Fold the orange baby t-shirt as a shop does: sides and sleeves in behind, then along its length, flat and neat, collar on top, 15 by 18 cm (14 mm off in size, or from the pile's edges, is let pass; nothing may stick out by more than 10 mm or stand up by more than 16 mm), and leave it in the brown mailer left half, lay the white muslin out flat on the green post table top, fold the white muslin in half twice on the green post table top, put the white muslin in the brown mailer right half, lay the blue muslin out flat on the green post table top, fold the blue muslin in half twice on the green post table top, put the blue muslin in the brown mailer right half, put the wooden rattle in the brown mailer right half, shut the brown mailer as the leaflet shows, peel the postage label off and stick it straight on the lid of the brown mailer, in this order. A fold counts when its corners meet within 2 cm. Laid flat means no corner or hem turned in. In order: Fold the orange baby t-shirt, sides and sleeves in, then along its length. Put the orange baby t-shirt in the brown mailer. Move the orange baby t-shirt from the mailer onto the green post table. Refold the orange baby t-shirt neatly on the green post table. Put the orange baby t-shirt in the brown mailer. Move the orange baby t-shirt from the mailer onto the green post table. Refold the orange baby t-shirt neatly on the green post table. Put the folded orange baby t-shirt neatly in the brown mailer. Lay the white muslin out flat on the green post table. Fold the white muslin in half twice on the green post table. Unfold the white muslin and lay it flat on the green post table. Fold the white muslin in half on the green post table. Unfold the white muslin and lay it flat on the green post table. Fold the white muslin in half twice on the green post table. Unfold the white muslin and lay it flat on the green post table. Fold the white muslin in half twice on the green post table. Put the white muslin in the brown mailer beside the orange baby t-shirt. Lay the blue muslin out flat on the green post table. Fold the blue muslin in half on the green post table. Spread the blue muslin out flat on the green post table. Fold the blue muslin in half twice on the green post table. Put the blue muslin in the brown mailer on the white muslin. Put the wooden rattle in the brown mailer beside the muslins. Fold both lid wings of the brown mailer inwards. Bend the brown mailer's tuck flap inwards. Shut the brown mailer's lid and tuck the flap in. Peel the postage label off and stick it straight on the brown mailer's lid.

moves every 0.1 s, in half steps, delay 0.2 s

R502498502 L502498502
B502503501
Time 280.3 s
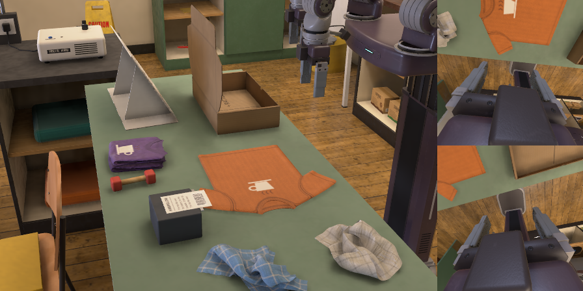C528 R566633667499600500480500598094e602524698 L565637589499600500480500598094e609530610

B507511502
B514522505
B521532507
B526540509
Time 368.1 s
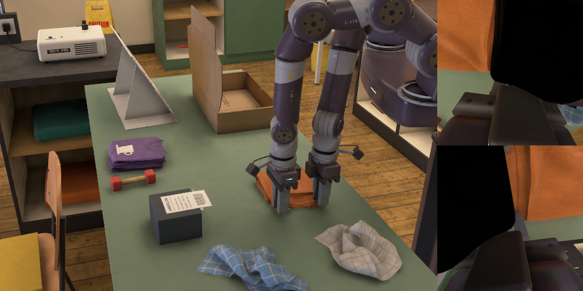C528 R570703550500600500472500596020e588584577 L541702541500600500528500404020e554577542

R502478500 L502478500
R502478500 L502478500
R504480497 L502478498
R502486500 L502486500
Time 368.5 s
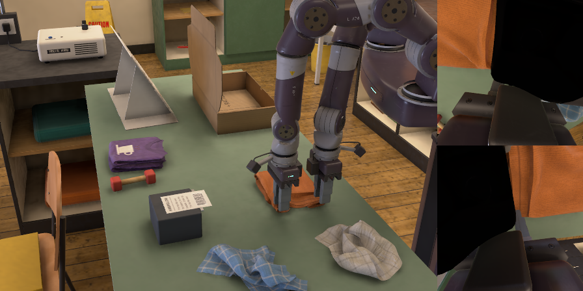C528 R570699549500600500472500596023e589581578 L542699540500600500528500404023e555573541

R502494502
L502498502
hold
R500496502500500500506 L500496502500500500506
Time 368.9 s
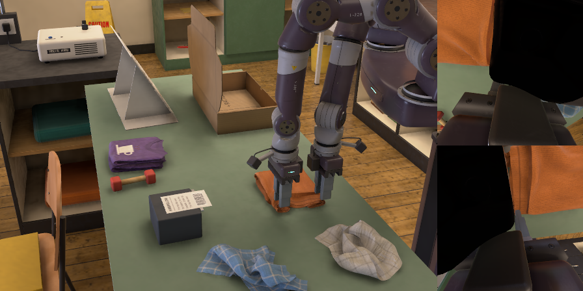C528 R571697549500600500472500596023e589579578 L542696540500600500528500404023e555571541

R501486506 L499486506
R500474508498500500508 L500474510500500500508
R498462513 L498462513
R495454519500500500508 L495454517500500500508
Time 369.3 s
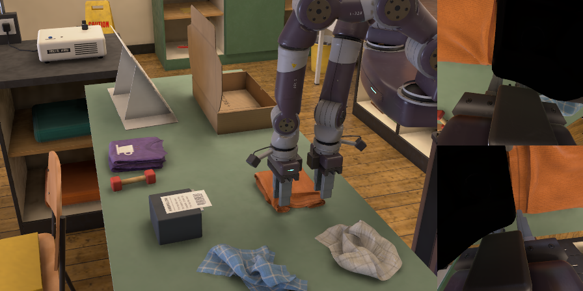C528 R570694549500600500472500596037e589577579 L541694541500600500528500404037e556568542

R493452526 L493452526
R492454534502500500507 L490454534500500500506
R490458545 L488458543
R487462551500500500505 L487462549500500500506
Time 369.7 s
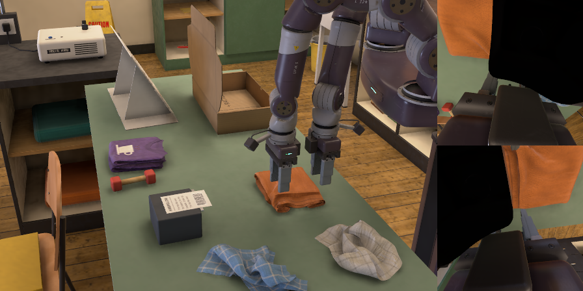C528 R569684555500600499472500596052e589567584 L539683546499600500528500404051e560560546

R487466551 L487466551
R489472547502500500503 L489472547500500500503
R491476536 L491476538
R495482527 L495482527
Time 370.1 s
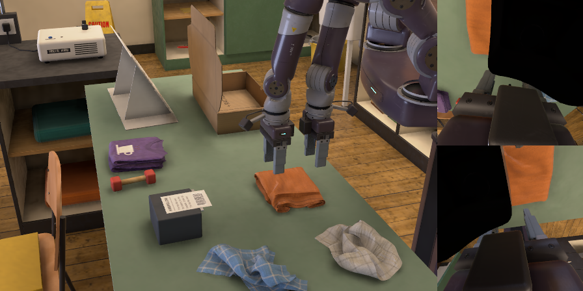C528 R565677565500600499472501596060e588559591 L536676557499600500528500404060e563555553

R499490514 L499490514
L501496504
hold
hold
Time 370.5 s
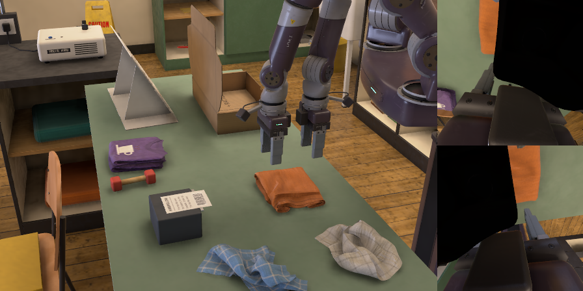C528 R564675569500600500472500596060e587556594 L535674560499600500528500404060e564553555

R504506497500500500494 L506506497500500500494
R507516493500500500484 L509514492500500500484
R508524486 L512522488
R508528480498500502488 L515528483500500500487
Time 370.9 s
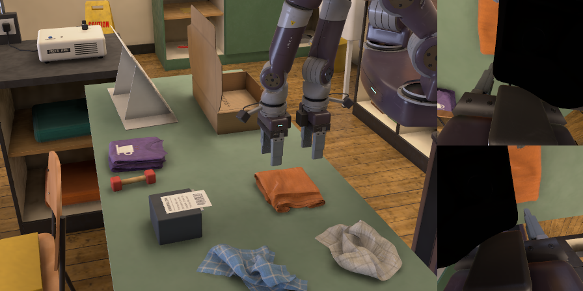C528 R565677568500600500472500596044e587558593 L536676559500600500528500404044e563555555

R512532475 L516534479
R514536475500500500487 L518536478500500500488
R512538477 L519536480
R510538480498500500490 L517538483498500500490
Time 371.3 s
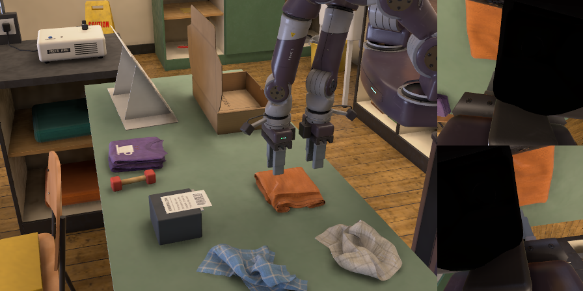C528 R567684563500600500472500596019e587565587 L539683555500600500528500404019e560560552

R511538482 L517540484
R511540484500500500492 L515540485500500502491
R510542488 L514542487
R510542488 L512542490
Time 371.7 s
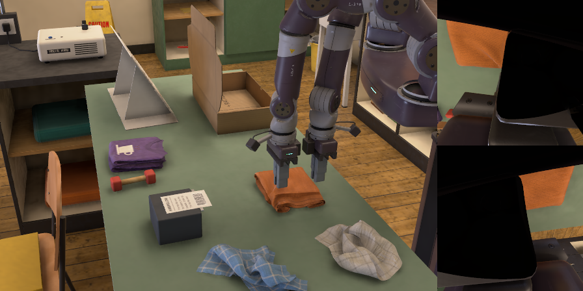C528 R569693558500600501472499596000e587574583 L542693551500600500528500404000e557568550

R508540490 L508538490
R505536493 L505534493
R504528497 L504528497
R502520500 L502520500
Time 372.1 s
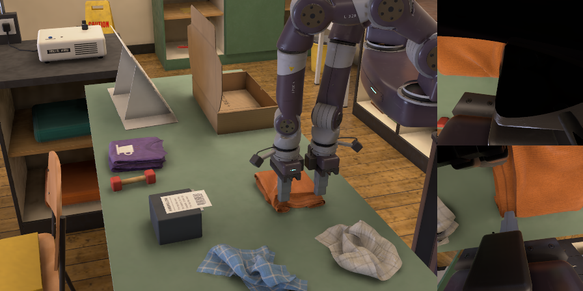C528 R570703555500600501472499596000e587582579 L544702548500600500528500404000e554576548

R502510500 L502510500
hold
hold
hold
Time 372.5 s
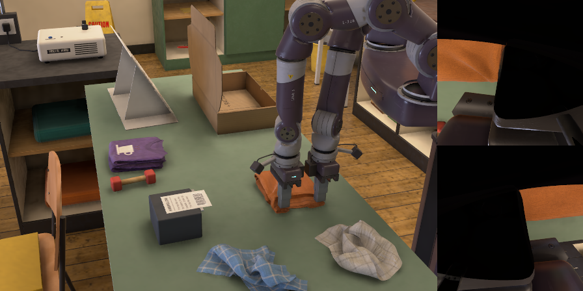C528 R570705555500600500472500596000e587585579 L544705548499600500528500404000e554579548

R502488502 L502488502
R502474502 L502472502
R502460502 L502458502e520462500
R501448504500500500513 L501450504500500500513e526458499
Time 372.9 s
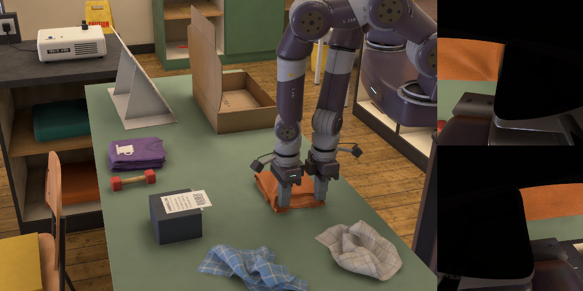C528 R570703555500600500472500596000e587582579 L544702548499600500528500404000e555576548

R497444515e501474508 L496444513e520454508
R489446527500500500527 L489444527500500498527
R482452544 L480452543
R478460557500500500508 L474462554500500500508
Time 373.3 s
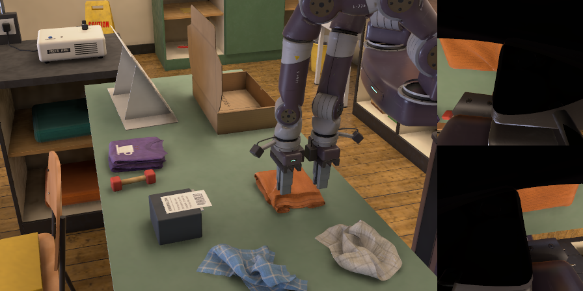C528 R569691558499600500472500596027e588572584 L543690551500600500528500404027e560566550

R477476559 L475478560
R479492559500500500506 L479492559500500500506
R481498561 L481498561
R481498563502500500504 L479498563500500500504
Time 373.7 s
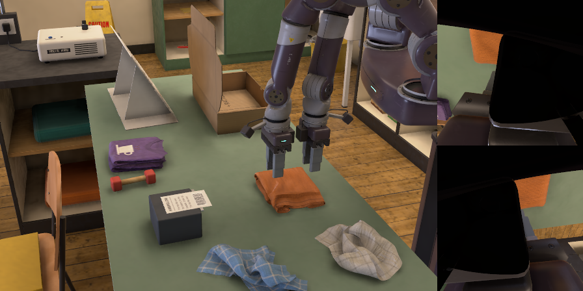C528 R564686570500600499472501596041e584565592 L537685563500600500528500404041e561563558

R485500562 L483498560
R486498554500500502503 L486500554500500500503
R488498543 L488498543
R492500532502500500500 L491498530
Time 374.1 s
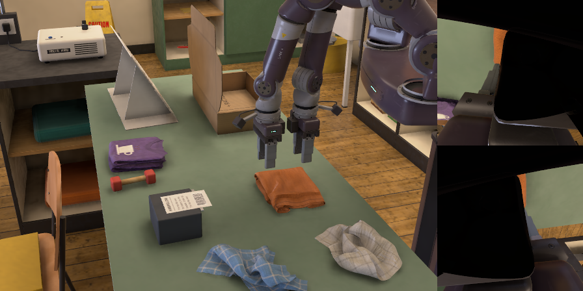C528 R560686583499600499472501596048e580564599 L533685576500600499528499404048e561566567

R495500517 L497498515
hold
R502498500
hold
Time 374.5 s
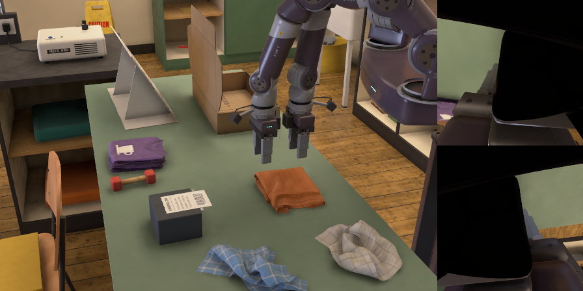C528 R558686588500600500472500596048e578563602 L531685580500600499528499404048e562566569

hold
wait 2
L502500500
hold
hold
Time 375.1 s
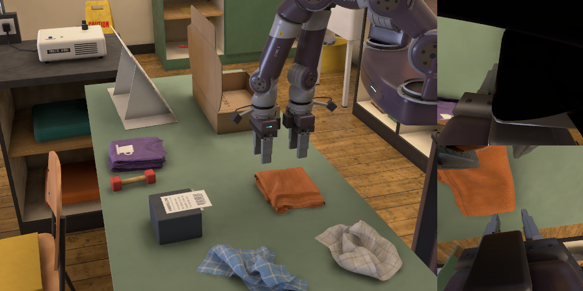C528 R558686588500600500472500596048e578563602 L531685580500600499528499404048e562567569

hold
R502506502500500500497 L500506502500500500497
R501516504500500500495 L501516504500500500495
R501526506 L499524506
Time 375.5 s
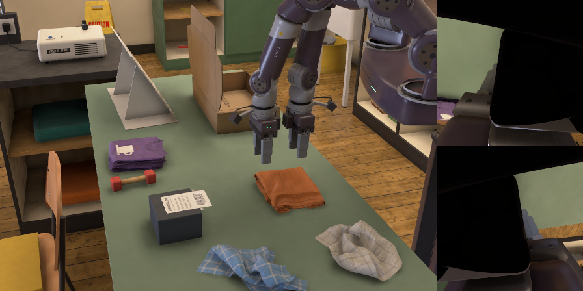C528 R558687588500600500472500596048e578564602 L531686580500600499528499404045e561567569

R501532508 L499532506500500502495
R501536506 L499536506
R501538506 L501538506
R501536504500500502495 L501538506
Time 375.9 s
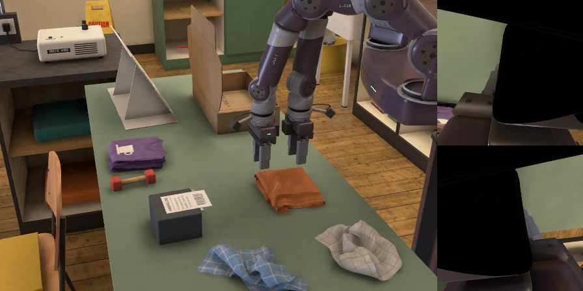C528 R558694589500600500472500596043e575570601 L531693582500600499528499404038e560574571

R502534502 L501534504
R502526502 L502526502
R502518502 L502518502
R502510502 L502510500
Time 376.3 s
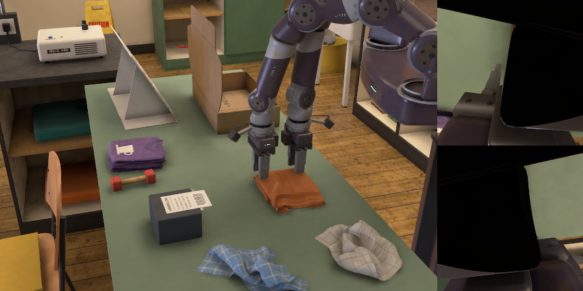C528 R558702590500600500472500596038e574577600 L531701583500600499528500404038e558581572

L502502500
hold
hold
hold
hold
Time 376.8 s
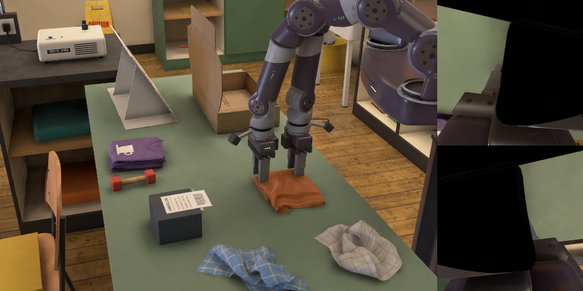C528 R558703590499600500472500596038e573578600 L531702583499600499528500404038e558582572

R502500500 L502500500
R502502500 L502502500
R502504500
L500502502
R500502500
L502500500
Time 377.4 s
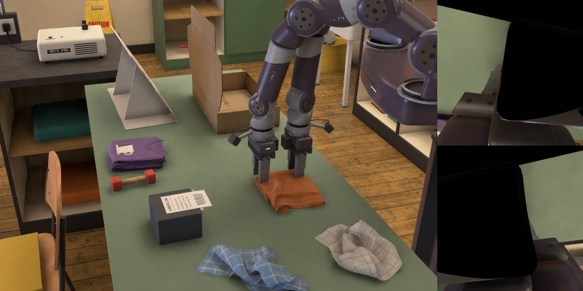C528 R558704590499600500472500596038e573579600 L530703583499600499528500404038e558583572

R502502502 L502502500
R502502502
hold
R502502500500500500496 L502502500500500500496
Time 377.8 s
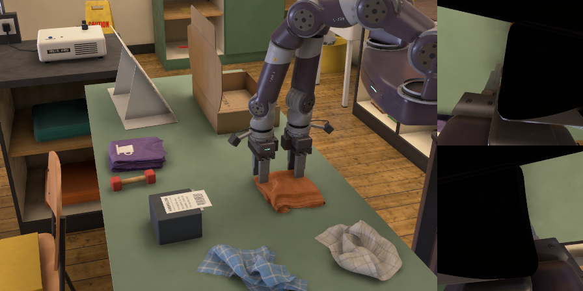C528 R558704590499600500472500596038e573580600 L530703583499600499528500404038e558583572

hold
R502502498500500500496 L502502500502500500496
R504502497 L504502497
R504502499500500500496 L504502497500500500495
